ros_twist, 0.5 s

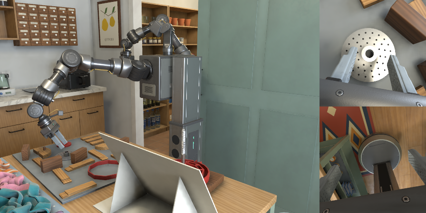R 456 -14 353, 0 0 -100, 0 -100 0, 110. L 84 727 77, -35 -42 -84, -74 67 -2, 51. Base. Camera -1149 1332 563, 67 -71 -22, -73 -69 0

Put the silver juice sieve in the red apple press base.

right_twist: {linear: {x: 0.000, y: 0.000, z: 0.000}, angular: {x: 0.00, y: 0.00, z: 0.00}}
right_gripper: {position: 0.110}
left_twist: {linear: {x: 0.009, y: -0.013, z: -0.001}, angular: {x: 0.06, y: 0.06, z: -0.70}}
left_gripper: {position: 0.051}
cmd_vel: {linear: {x: 0.000, y: 0.000}, angular: {z: 0.000}}
